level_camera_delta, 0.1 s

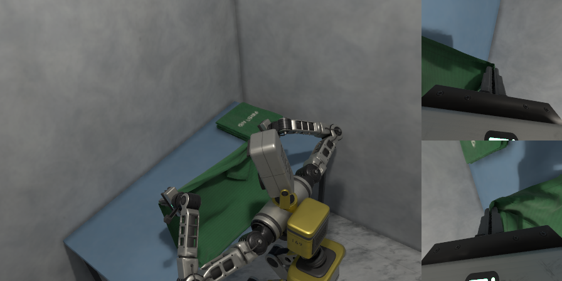R 84 1186 1514, -61 62 50, 48 78 -39, 3. L -339 1116 1055, -66 51 55, -40 -86 33, 3. Base. Camera 1404, -8 61 79, 99 13 0

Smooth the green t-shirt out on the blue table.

R490513508497500498497 L486516511498500498497 B500500500
